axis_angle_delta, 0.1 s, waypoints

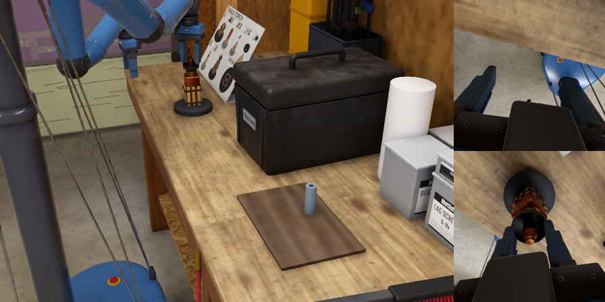R 460 255 187, 0 0 -100, 78 -63 0, 44. L 281 422 121, 1 1 -100, 0 -100 -1, 94. Base. Camera -49 -1381 728, 32 82 -47, 93 -37 -1

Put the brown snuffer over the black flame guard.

right position: -0.3 -0.4 2.6; rotation: -0.53 -0.17 -0.83 0.3
left position: 0.0 -0.1 0.0
base: 0.0 0.0 0.0
